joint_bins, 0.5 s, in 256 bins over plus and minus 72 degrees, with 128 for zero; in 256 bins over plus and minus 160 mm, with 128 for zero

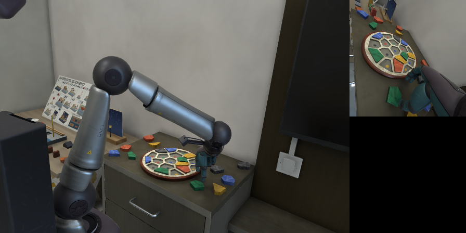R joints 31 19 -17 101 48 63 -103, 445 -218 47, 1 0 -100, 84 54 0, 53, tips 15 13 124, 23 81 126, 6 81 126, -10 40 66, -21 39 60. Torso joints 533. Base. Camera -351 -512 548, 84 44 -32, 48 -87 6

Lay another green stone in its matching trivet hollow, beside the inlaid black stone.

129 126 128 132 128 127 125 141 128 128 128 128 128 128 128 128 128 128 128 128 128 128 128 128 128 128 128
